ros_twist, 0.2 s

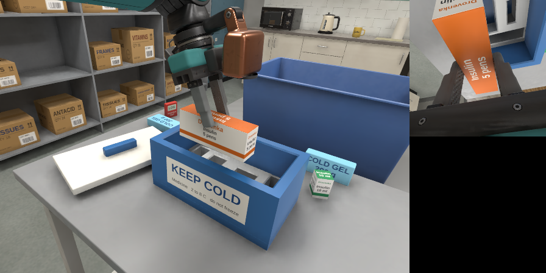R 476 -81 214, 0 -40 -92, 100 3 -1, 39. Camera 134 -327 399, 69 54 -48, 64 -77 4

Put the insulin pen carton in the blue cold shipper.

twist: {linear: {x: 0.049, y: -0.002, z: -0.025}, angular: {x: 0.01, y: -0.02, z: 0.05}}
gripper: {position: 0.035}
